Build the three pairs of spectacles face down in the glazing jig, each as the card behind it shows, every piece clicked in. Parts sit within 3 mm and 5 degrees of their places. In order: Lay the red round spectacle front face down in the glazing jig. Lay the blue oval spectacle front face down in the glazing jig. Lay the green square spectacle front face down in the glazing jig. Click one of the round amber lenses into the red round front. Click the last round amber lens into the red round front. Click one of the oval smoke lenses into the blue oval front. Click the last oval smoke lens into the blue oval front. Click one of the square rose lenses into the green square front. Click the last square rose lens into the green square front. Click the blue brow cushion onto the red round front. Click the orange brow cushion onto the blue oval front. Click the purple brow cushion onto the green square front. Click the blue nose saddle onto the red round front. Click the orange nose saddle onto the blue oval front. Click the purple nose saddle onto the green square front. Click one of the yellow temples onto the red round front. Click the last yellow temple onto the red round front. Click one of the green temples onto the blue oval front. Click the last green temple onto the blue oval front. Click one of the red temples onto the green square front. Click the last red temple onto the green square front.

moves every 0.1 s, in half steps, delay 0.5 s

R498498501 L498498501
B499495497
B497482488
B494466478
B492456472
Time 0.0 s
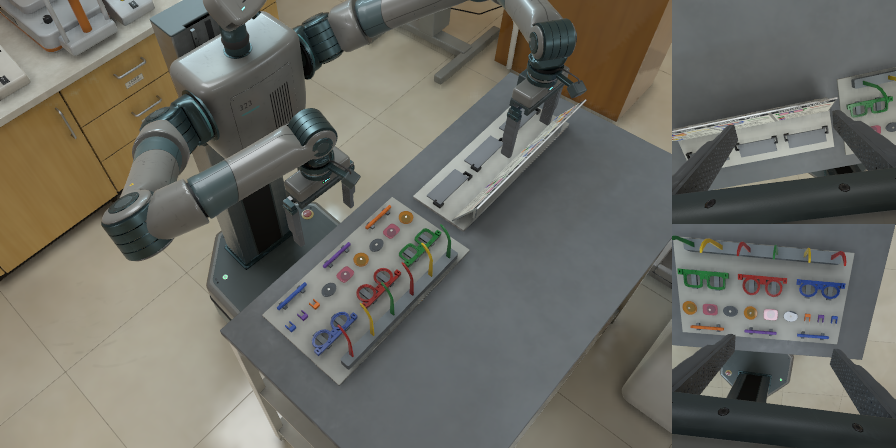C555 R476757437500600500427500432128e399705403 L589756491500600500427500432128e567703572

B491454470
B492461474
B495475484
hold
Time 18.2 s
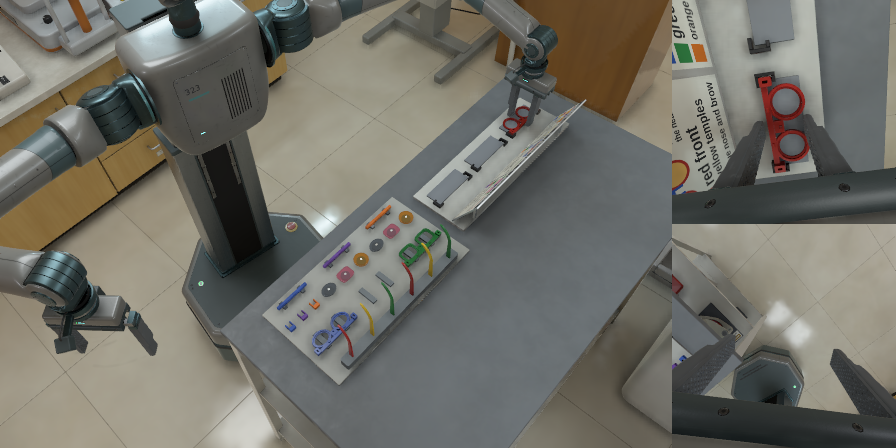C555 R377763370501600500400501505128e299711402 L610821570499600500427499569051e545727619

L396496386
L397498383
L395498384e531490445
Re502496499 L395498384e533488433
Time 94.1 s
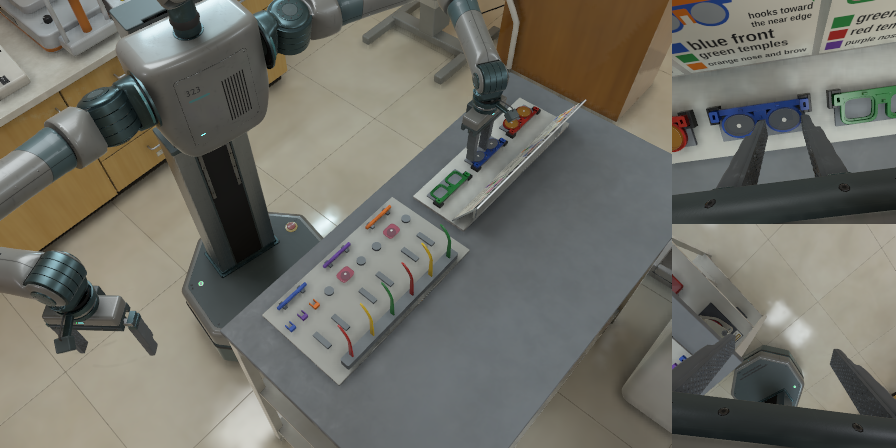C555 R377763370501600500400501505128e300712402 L574819536500600500431500427046e547730615

hold
L499500498
L505502492
L506508491
L505518492
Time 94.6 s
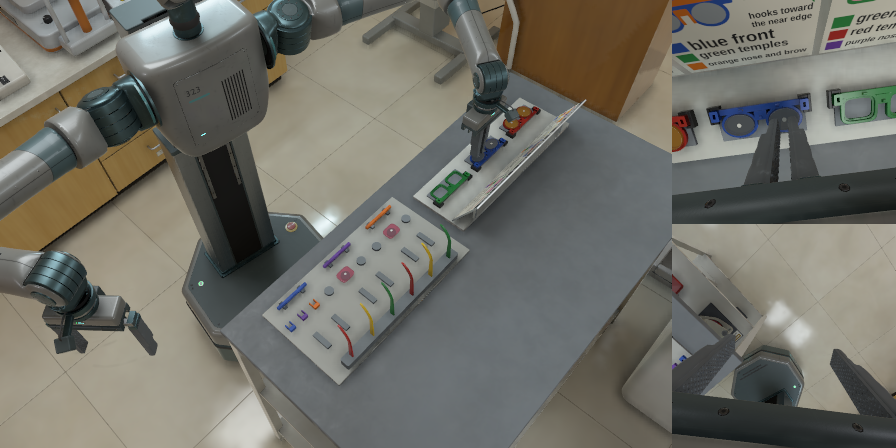C555 R377763370501600500400501505128e300712402 L574819536499600500431500427012e547730614

L502528496
L500536500
L500542500
L500542500
L500530500
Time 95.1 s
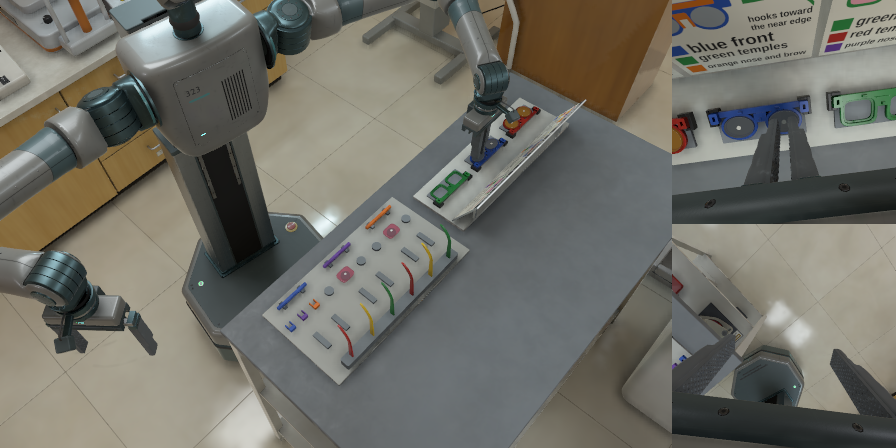C555 R377763370501600500400501505128e300712402 L575819535499600500431499427012e548731613

L500510500
L500500500
L500498500
hold
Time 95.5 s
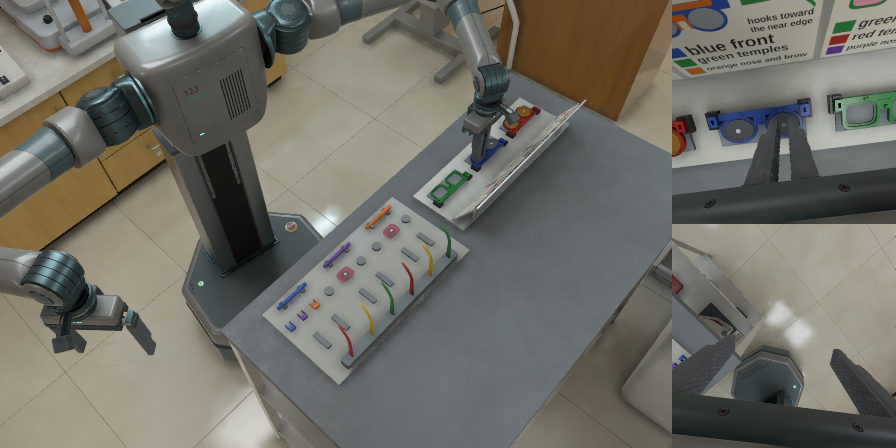C555 R376763370501600500400501505128e300712401 L575820535500600500432500427012e548731613

hold
hold
hold
hold
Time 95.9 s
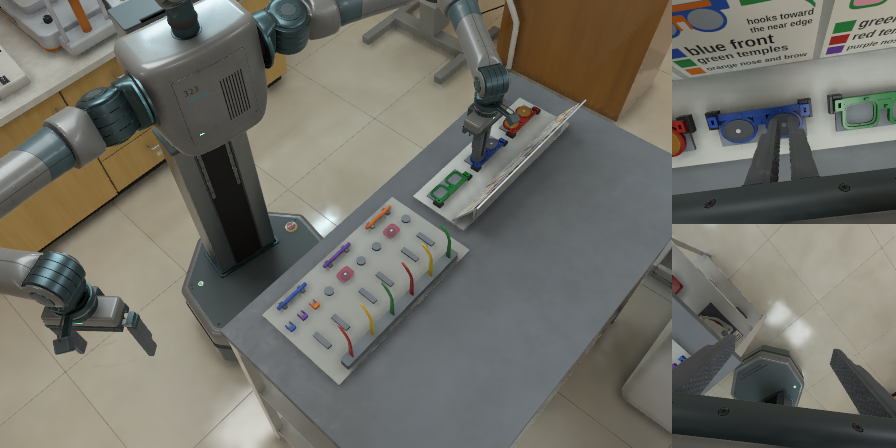C555 R377763370501600500400501505128e300712401 L575820535499600501431500427012e548731612

hold
hold
hold
hold
L499484503
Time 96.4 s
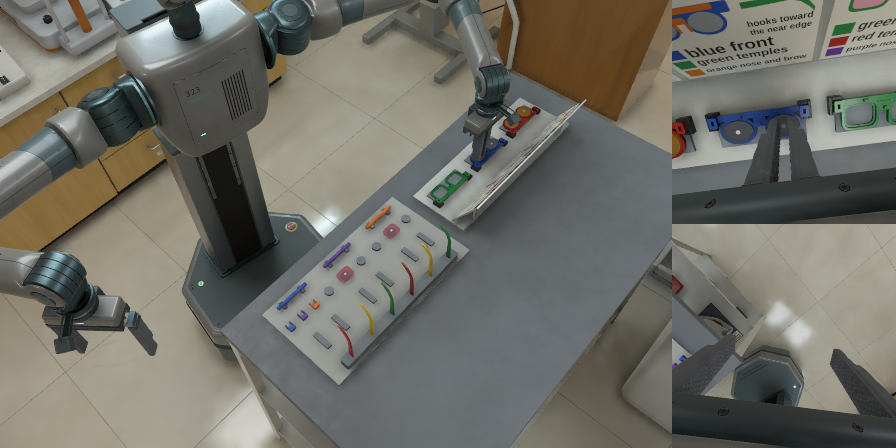C555 R377763370501600500400501505128e300712402 L575820535499600500431500427012e548731613

L496470500
L479460485
L457460466e511492484
L431470440e520496464
L413480423500500500536
L400490410
L395494406
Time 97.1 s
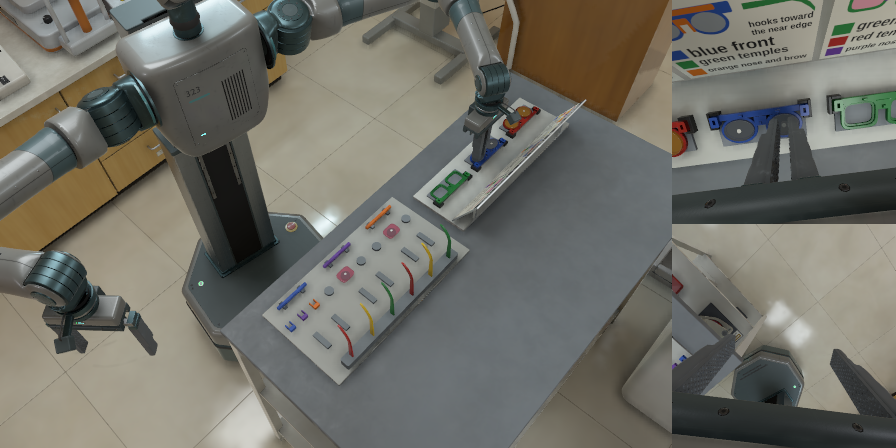C555 R377763370501600500400501505128e300712402 L575818535499600500431500427012e548730613

L392498405
L389498405
L389498405e531516390
L389498405e529516382
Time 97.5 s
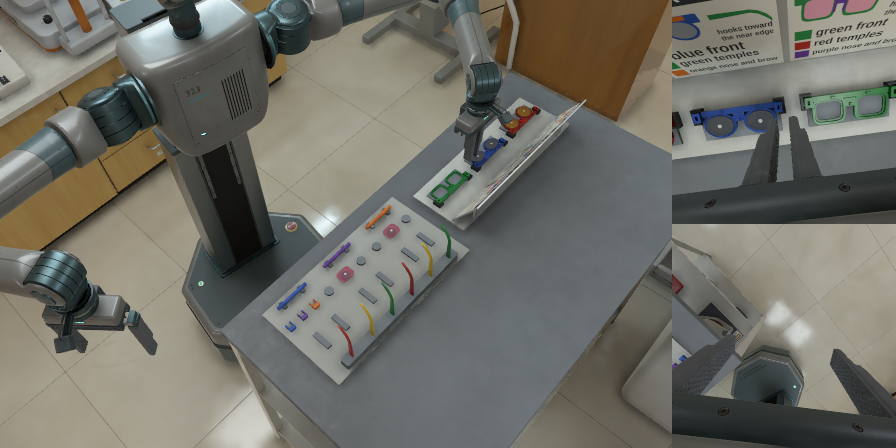C555 R377763370501600500400501505128e300712402 L567814527500600500431500427030e550730610

L389498405e524516371
L391498404e519518367
L391500404e513520361
L392500405e505520356
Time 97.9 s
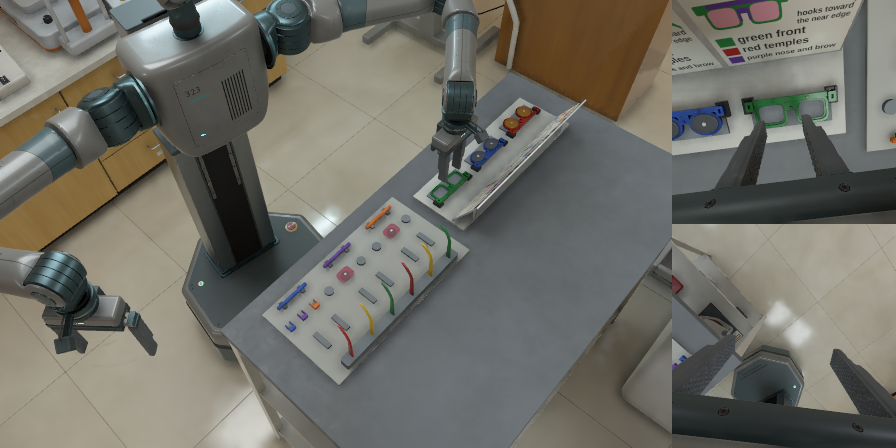C555 R377763370501600500400501505128e300712402 L549813511500600500431500427048e556733593

L398504411e498520359
L406508420
L427516438
L447522458
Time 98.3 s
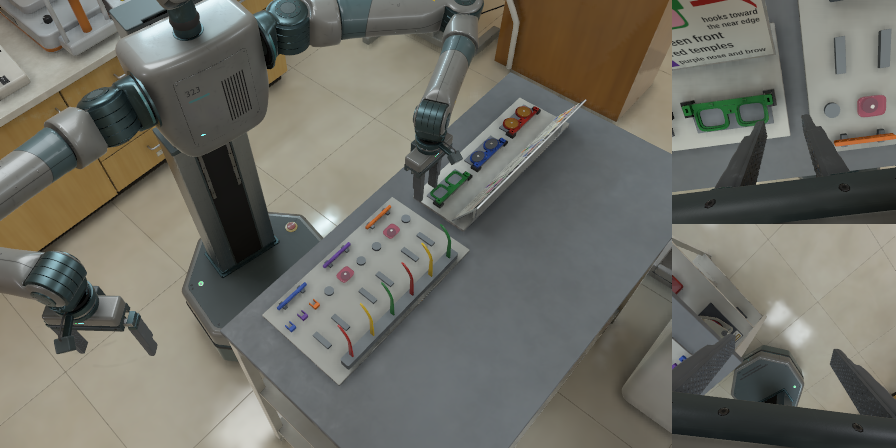C555 R377763370501600500400501505128e299712402 L532813495500600500431500427048e560735572

L470518476
hold
hold
L498500501
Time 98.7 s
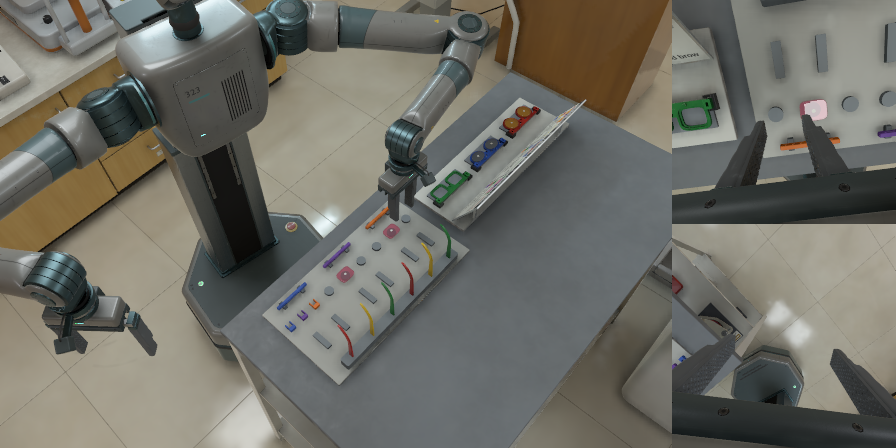C555 R377763370501600500400501505128e299712402 L516814481500600500431500427048e559739552

hold
hold
L499508503
L499518503
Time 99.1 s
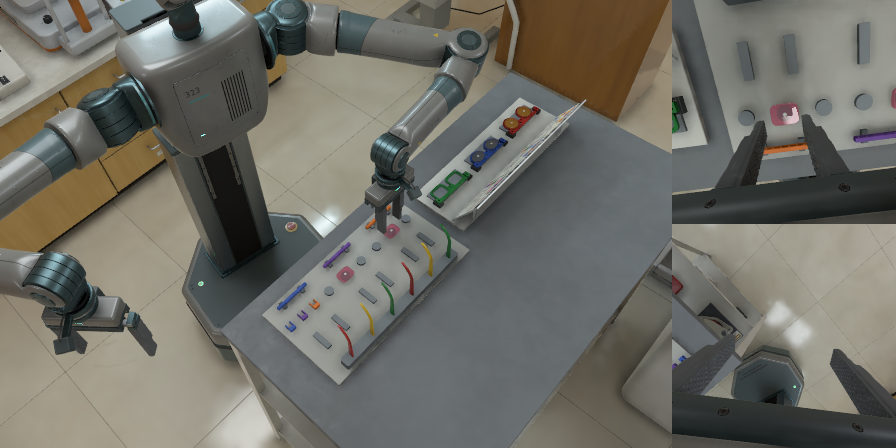C555 R377763370501600500400501505128e299712402 L511816477500600500431500427048e558741547

L499526503
L500528500
L500522500
L500516500
L499510503
L499504503
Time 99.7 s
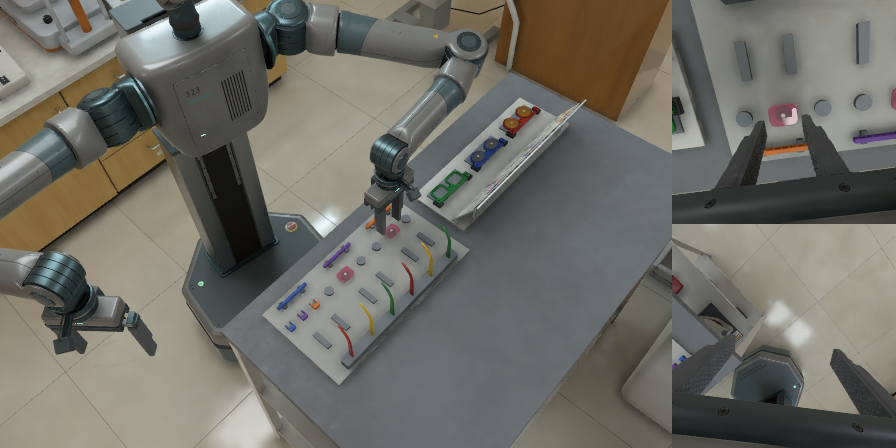C555 R377763370501600500400501505128e299712402 L511818477500600500431500427048e558742547

hold
L501498502500502500489
hold
hold
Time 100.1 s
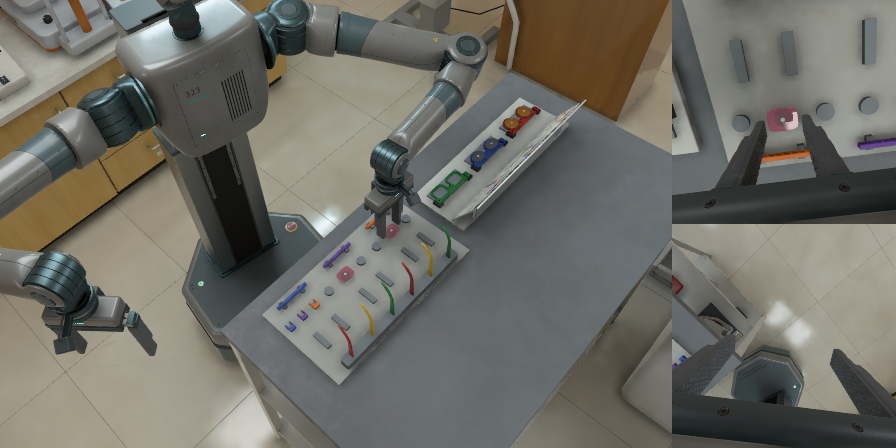C555 R377763370501600500400501505128e299712402 L511822477500600500431500427048e558744547

hold
L499498503499500498495
hold
hold
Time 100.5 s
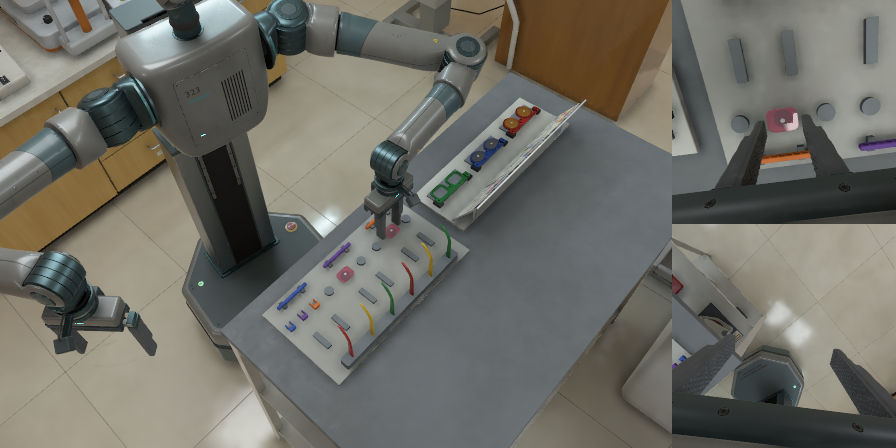C555 R377763370501600500400501505128e299712402 L511822477500600500431500427040e558744547

hold
hold
hold
L501500502
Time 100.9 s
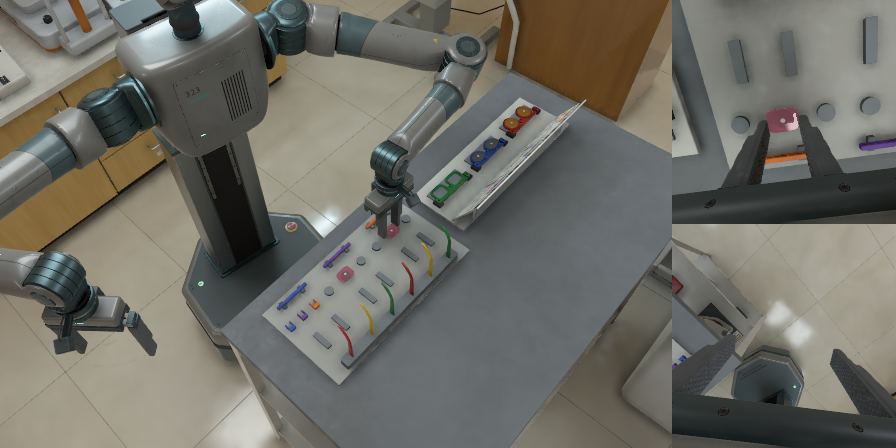C555 R377763370501600500400501505128e299712402 L511822477500600500431500428040e558744547

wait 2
L501484502
L503470505
L518454517
L533450533
L558458558
L581470579e510466608
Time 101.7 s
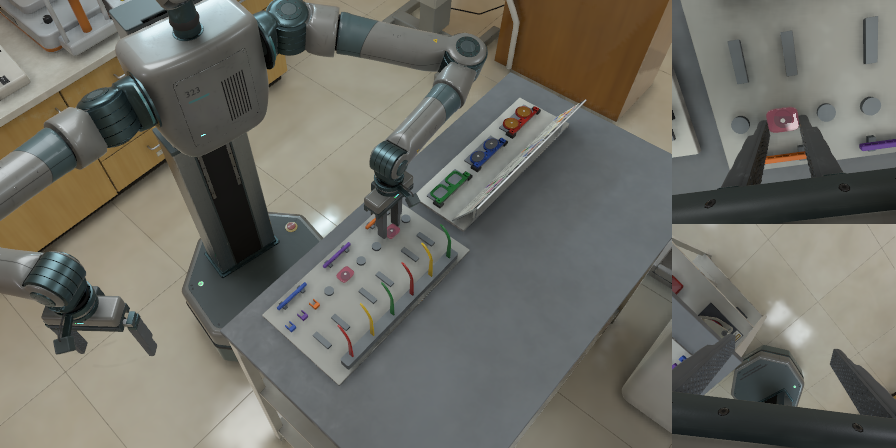C555 R377763370501600500400501505128e299712402 L511822477500600500431500428040e558744547

L597482592
L603490598
L604496600
L606498599
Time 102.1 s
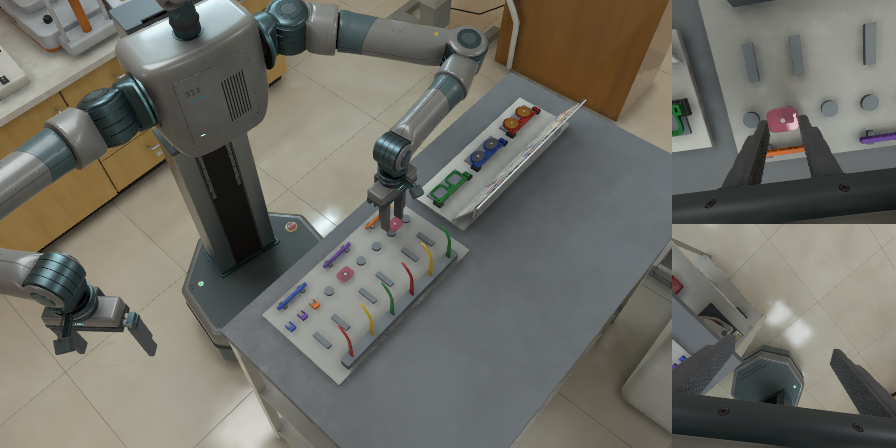C555 R377763370501600500400501505128e299712402 L514816479501600499431500428040e559741550

L607500600
L604502600
L598508594
L587516584501500497500
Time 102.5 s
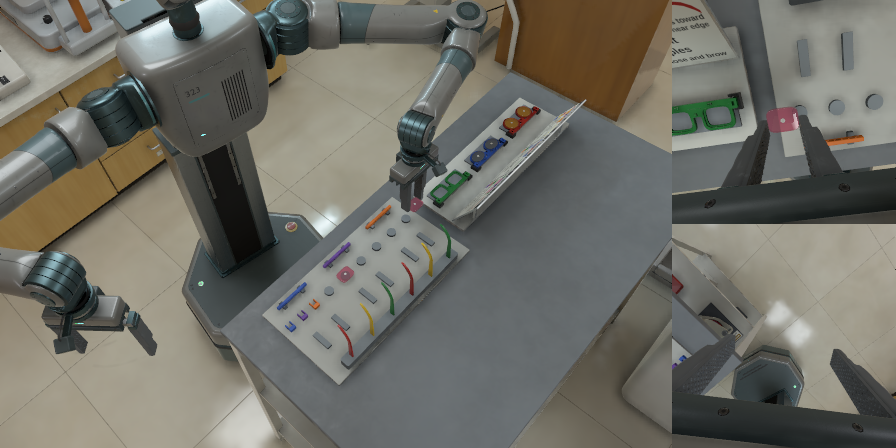C555 R377763370501600500400501505128e299712402 L531813494500600499431499428040e560735574

L567526564
L544532543
L523526525
hold
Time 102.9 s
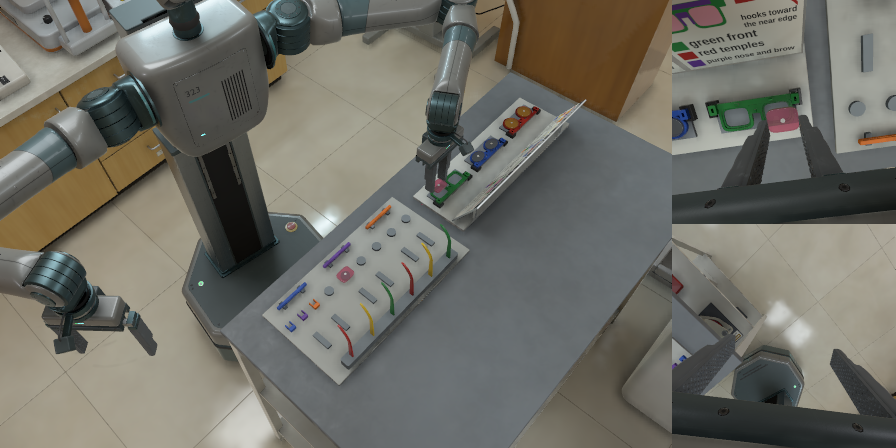C555 R377763370501600500400501505128e299712402 L547814509500600499431499428040e556733594

hold
hold
hold
hold
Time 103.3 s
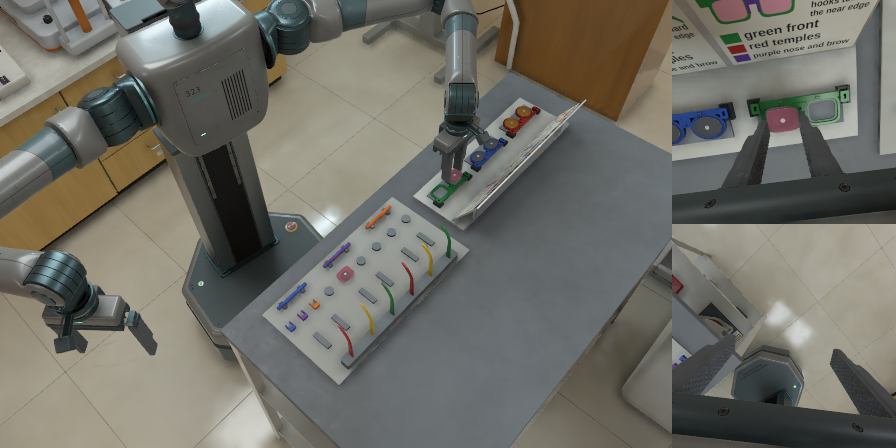C555 R377763370501600500400501505128e299712402 L555818517500600500431500428040e554733601

hold
hold
L497498499
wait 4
L497502502
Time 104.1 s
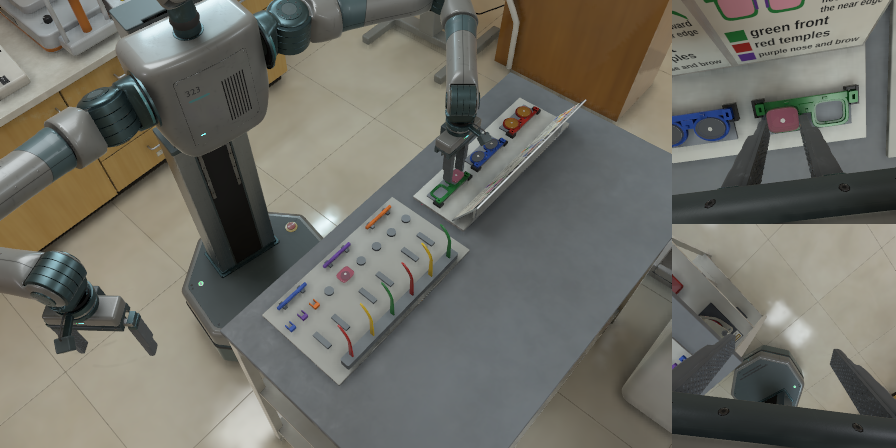C555 R377763370501600500400501505128e299712402 L556819518501600500431500428040e553733602

L497506502
L497508502501500502500
L497510502
L498508501
L498508501
hold
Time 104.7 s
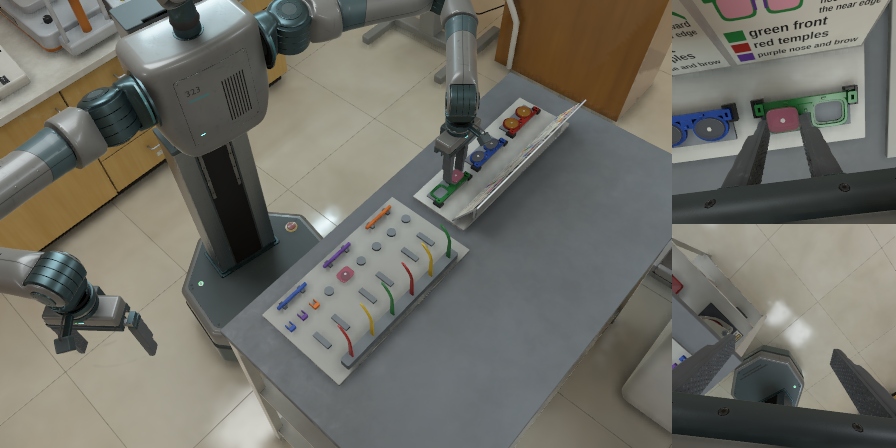C555 R377763370501600500400501505128e299712402 L556819518501600500431500428040e553733601

L499504503500500500510
L499504503500500500505
hold
hold
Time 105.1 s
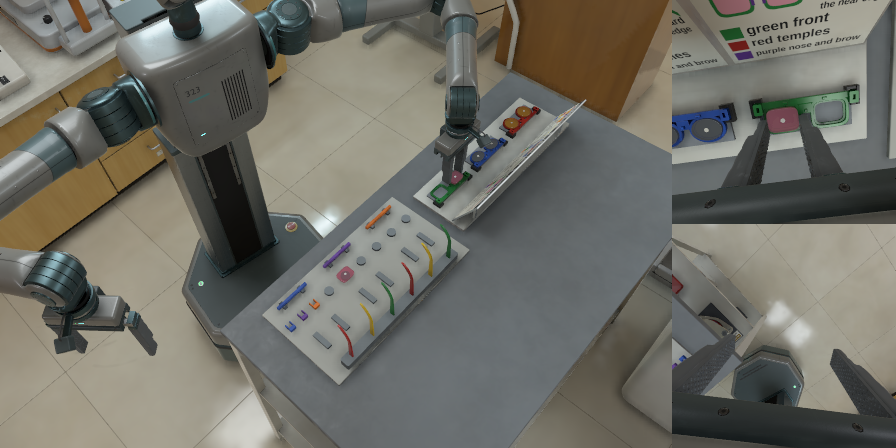C555 R377763370501600500400501505128e299712402 L556821518500600500431500428040e553734601

L498502501
L498492501
L498482501
L498480501
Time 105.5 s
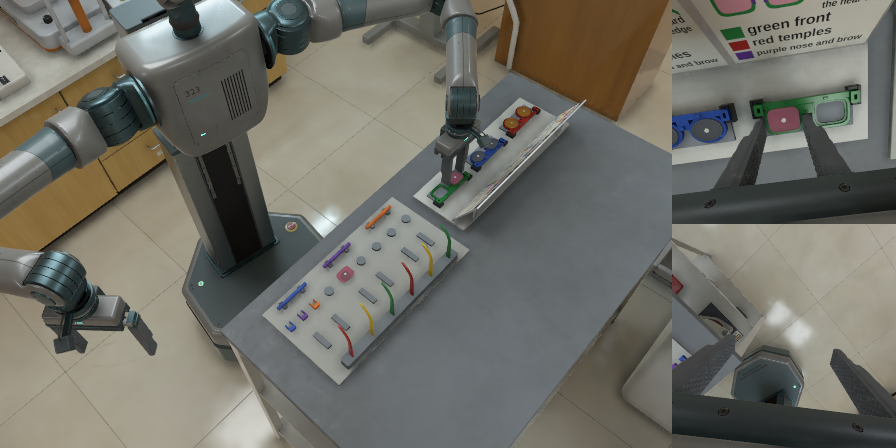C555 R377763370501600500400501505128e300712402 L556821518500600500431500428050e553734601

hold
hold
hold
hold
L500498500500500500467
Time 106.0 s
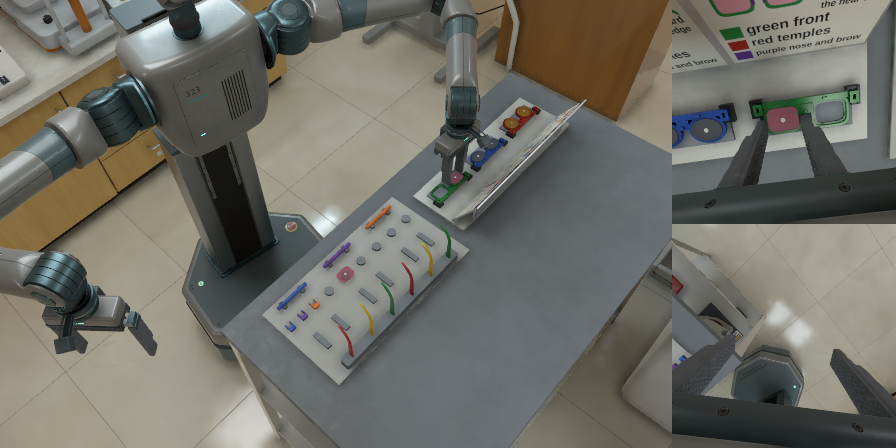C555 R377763370501600500400501505128e300712402 L556820518500600500431500428045e553734601

hold
L498498501
hold
L500500500
L507502496
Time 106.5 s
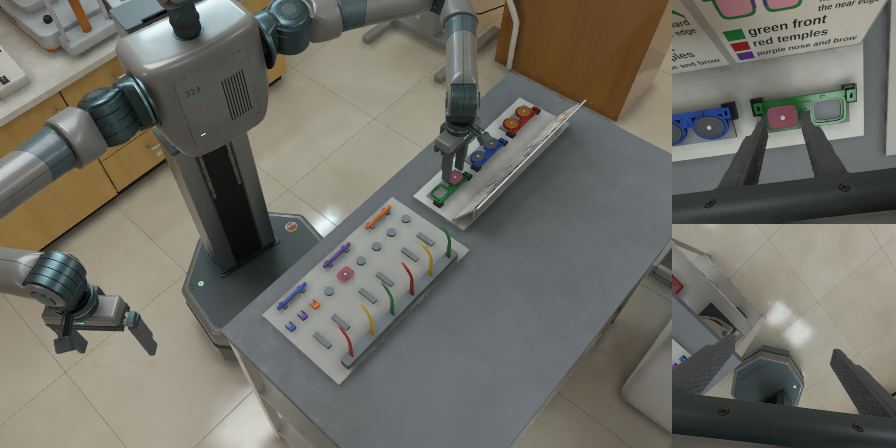C555 R377763370501600500400501505128e299712402 L556818518500600500431500428045e553733601

L512506490e506498484
L511514491e506500484
L506524494e506500487
L502532499
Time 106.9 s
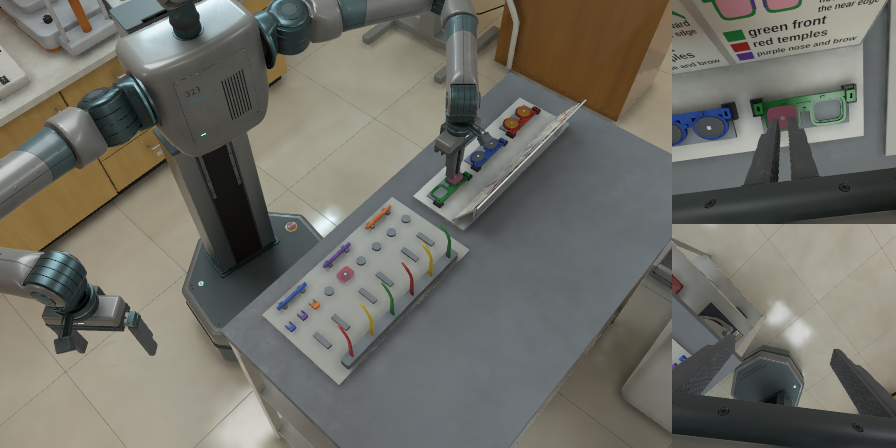C555 R377763370501600500400501505128e299712402 L556818518500600500431500428012e553733601

L501542502
L501544502
L501538502
L501520502
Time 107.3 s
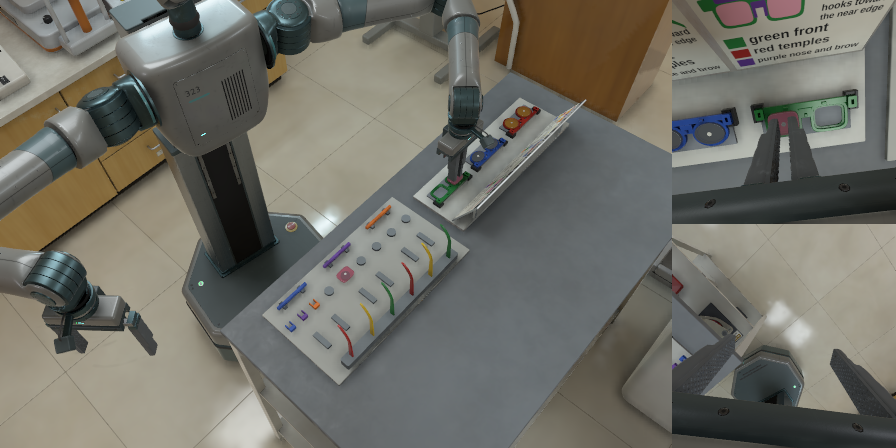C555 R377763370501600500400501505128e300712402 L557820516500600500431500428012e554733599

L501504502
L501500502
L501498502
hold
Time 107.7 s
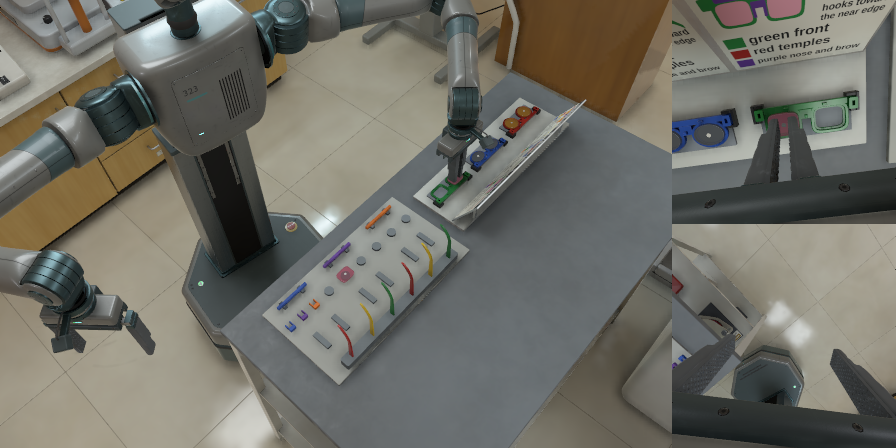C555 R376763370501600500400501505128e300712401 L557820517501600500431500428012e554733599

hold
hold
hold
L498484501
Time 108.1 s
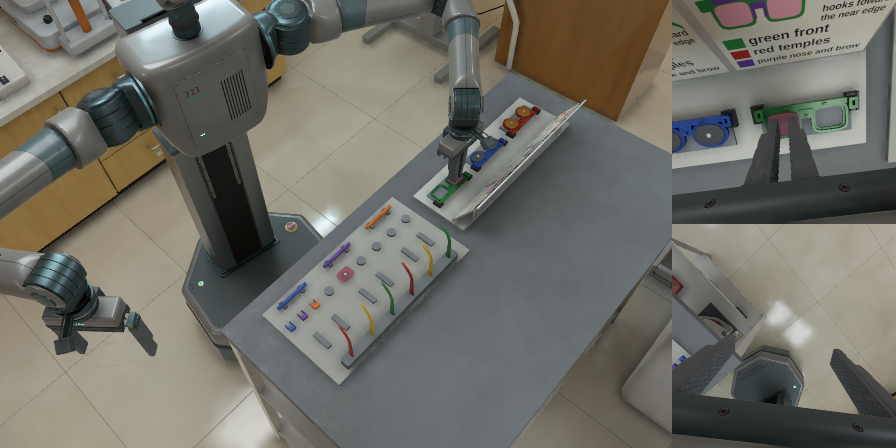C555 R377763370501600500400501505128e300712401 L557820516500600501431500428012e554733599

L494470499
L479460482
L456460461
L429470434
L407482414500500500536
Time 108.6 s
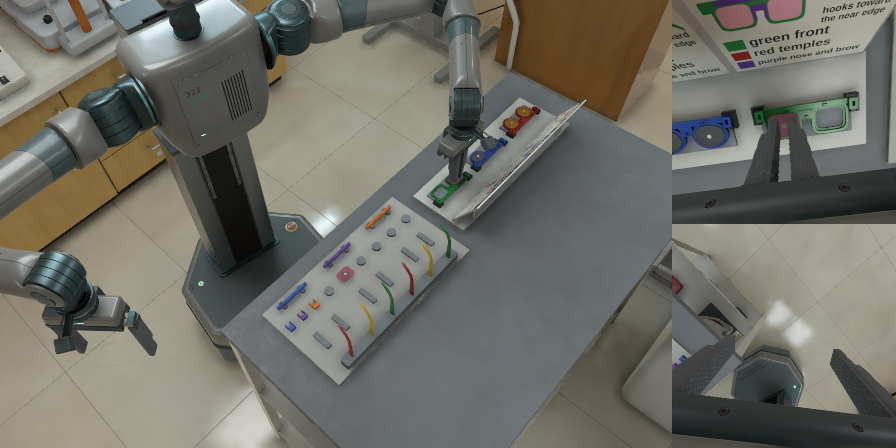C555 R377763370501600500400501505128e299712402 L558820516500600500431500428012e554733599

L395490403
L388496399e525512372
L385498398
L385498398
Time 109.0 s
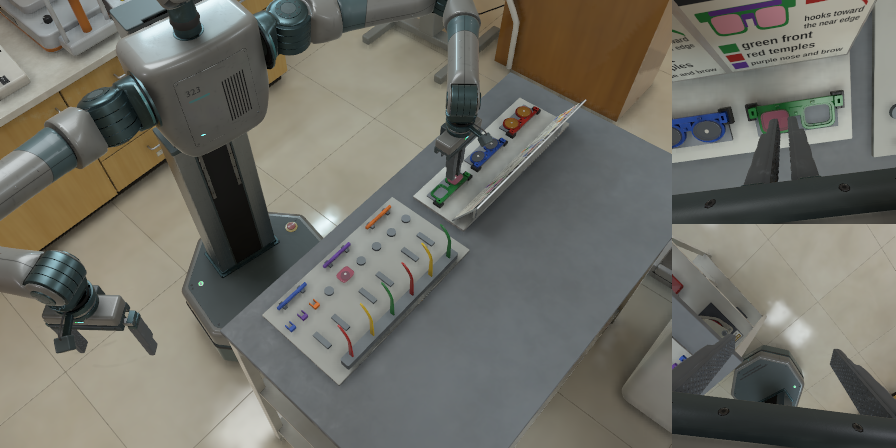C555 R377762370501600500400501505128e300712402 L553814512500600500431500428012e555732596

L385498398
L385498398
L385498398
L387498397e479518345
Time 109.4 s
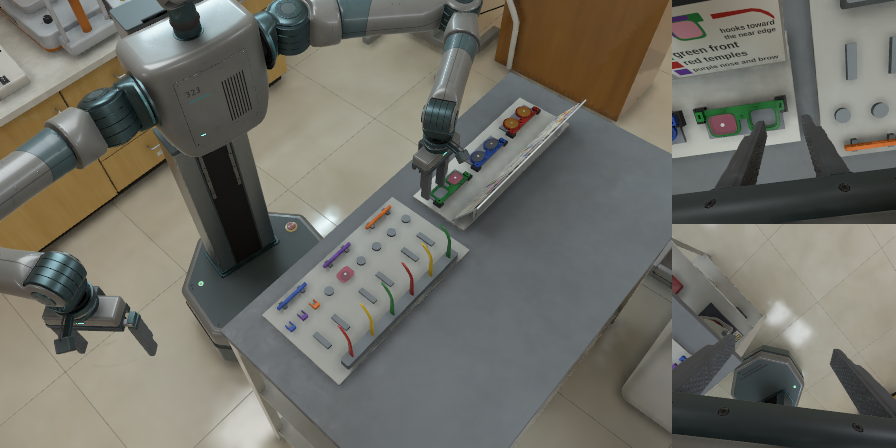C555 R377763370501600500400500505128e300712402 L538813498500600500431500428048e558734583

L387498397e470516346
L387498397e460514345
L385500398e452512348
L388500399
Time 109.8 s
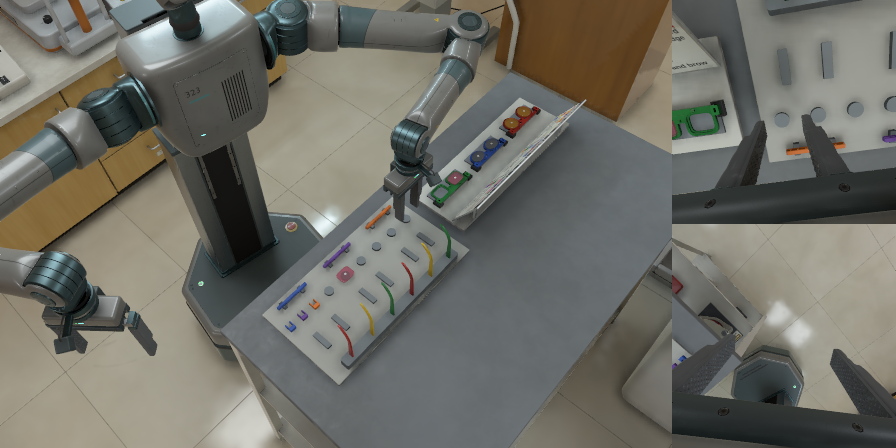C555 R377763370501600500400501505128e299712402 L519813480501600501431501428048e560738554

L393504403498498501500
L401508412
L421516432
L443520451
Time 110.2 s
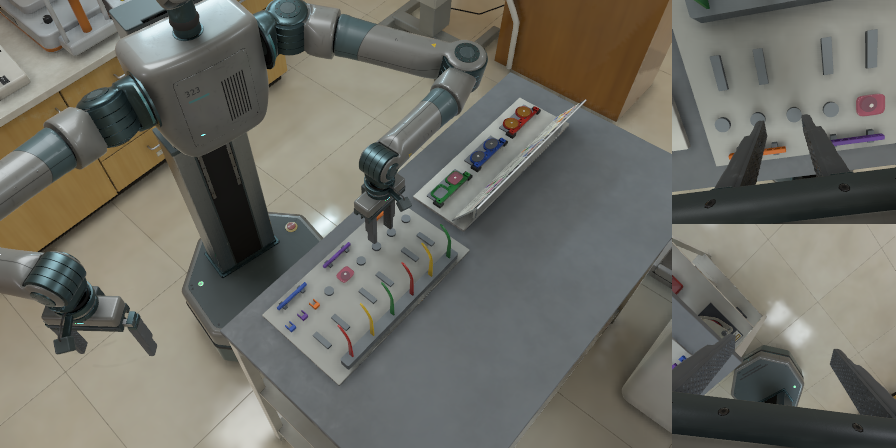C555 R377763370501600500400501505128e299712402 L503813465500600501431501428048e556740535

L468516473
L485510488
hold
hold
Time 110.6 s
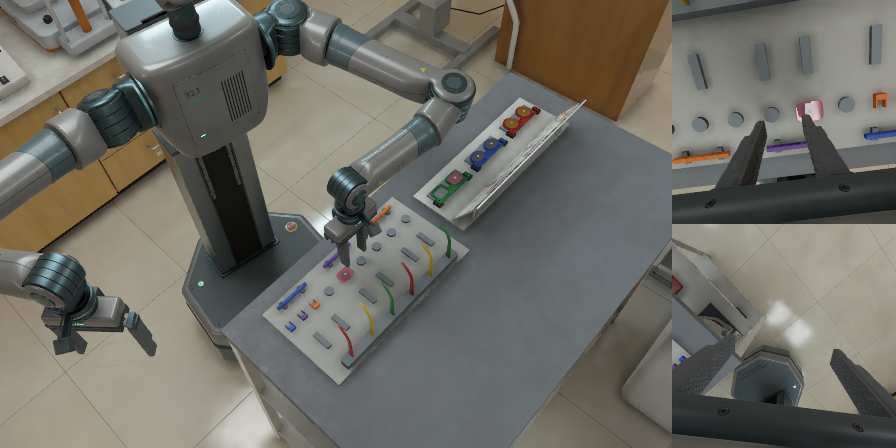C555 R377763370501600500400501505128e299712402 L485814449500600501431501427048e545743509

hold
hold
hold
hold
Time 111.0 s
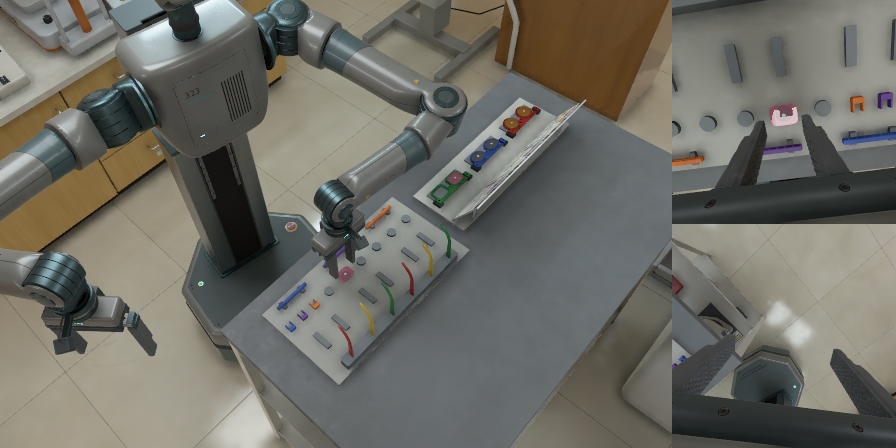C555 R377763370501600500400501505128e299712402 L482816445500600500432500427048e542744505

L500498504
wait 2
L502508503
L501518502500502500500
L501526502
L501528502
L501522502
L502516503
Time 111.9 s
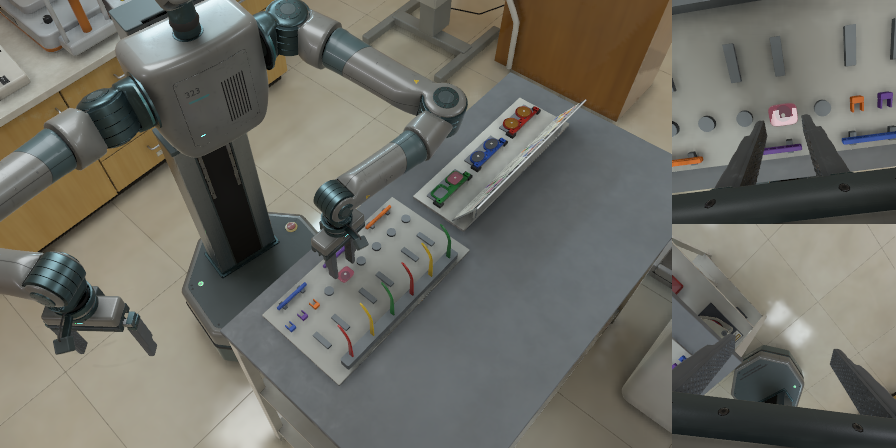C555 R377763370501600500400501505128e299712402 L481817445500600500432500427048e542745505

hold
L499504503
hold
L499500503498500501489
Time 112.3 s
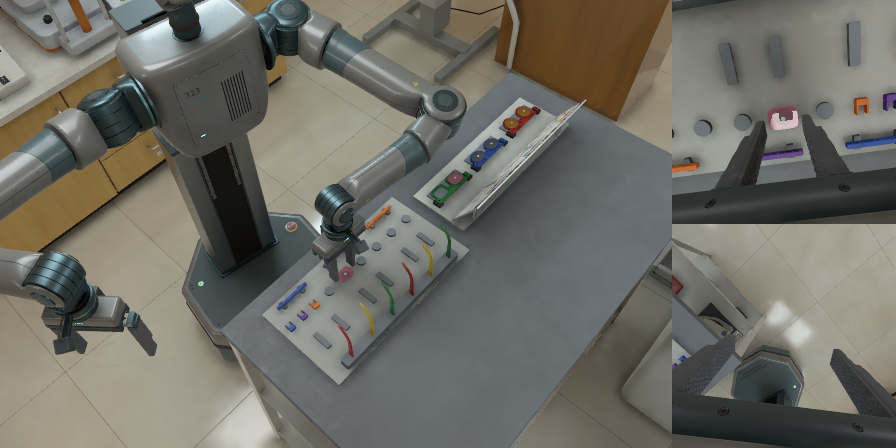C555 R377763370501600500400501505128e299712402 L482821445500600500431500428048e541747505

hold
L501498502500500500495
L501498502500500500500
hold
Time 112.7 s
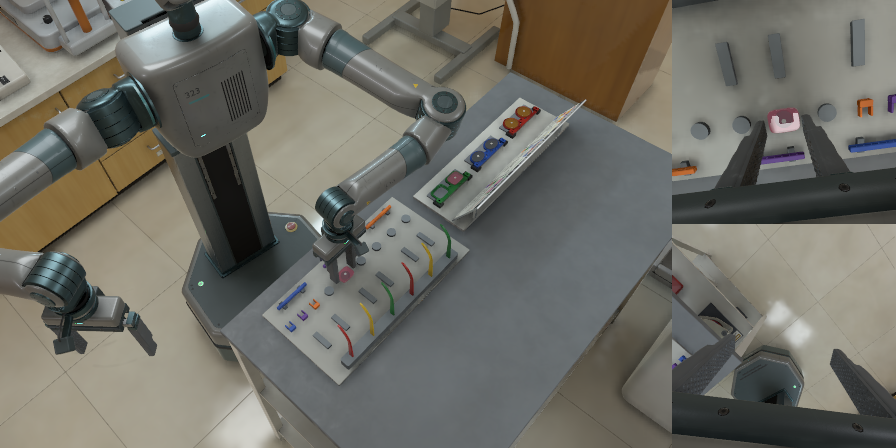C555 R377763370501600500400501505128e299712402 L482822445500600500431500428048e541748505

hold
L499484503
L502468506
L517454520e517466515
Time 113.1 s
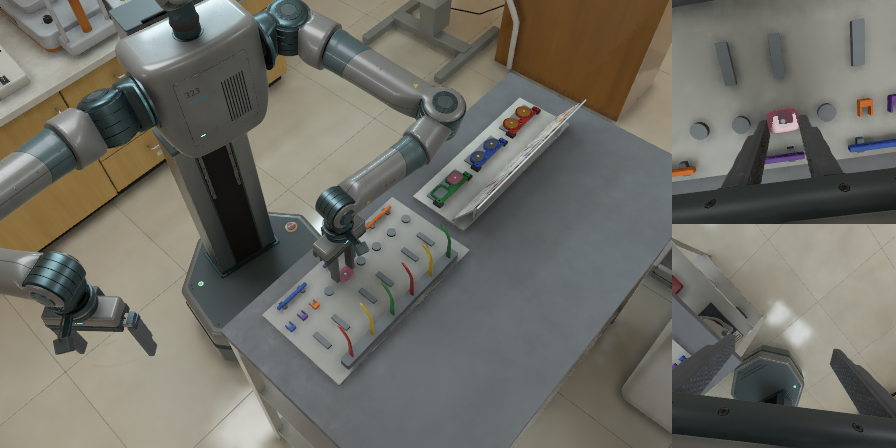C555 R377763370501600500400501505128e299712402 L482822445500600500431500428040e541748506

L536448538
L564456563
L585470585
L601484599
L607492607
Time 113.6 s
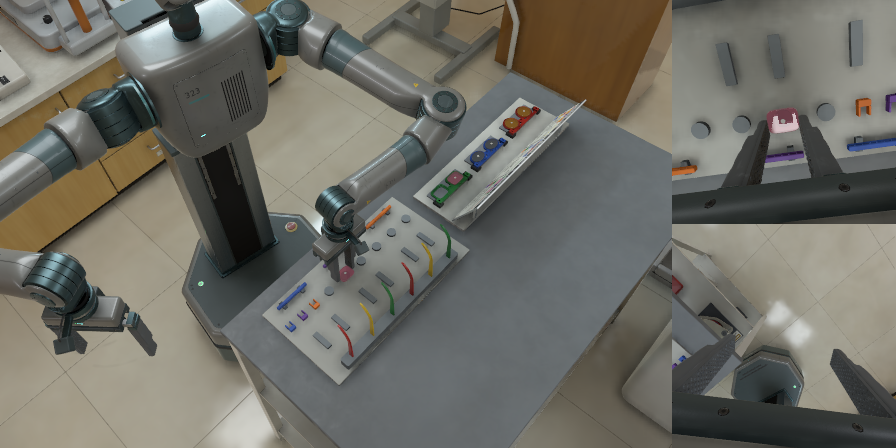C555 R377763370501600500400501505128e299712402 L482820445500600500431500428040e542746506

L609496608
L608498609e542484647
L609498608e535478651
L609498608
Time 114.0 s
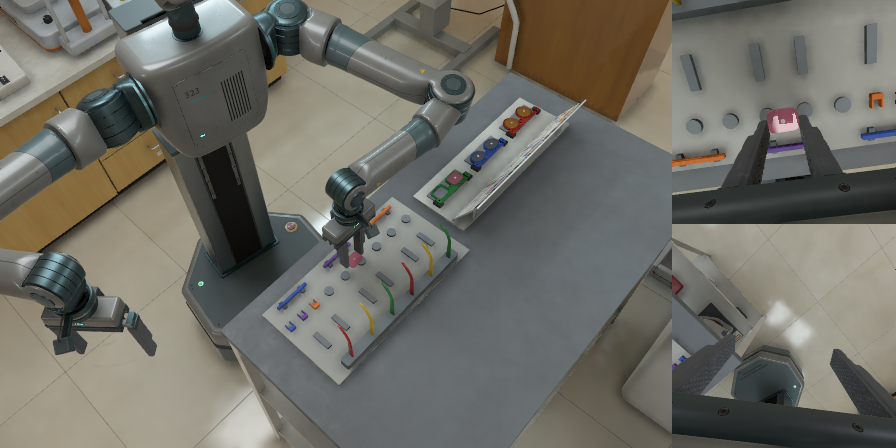C555 R377763370501600500400501505128e299712402 L491814454500600499431500428040e550741520

L609498608
L609498608
L609500608
L608502606
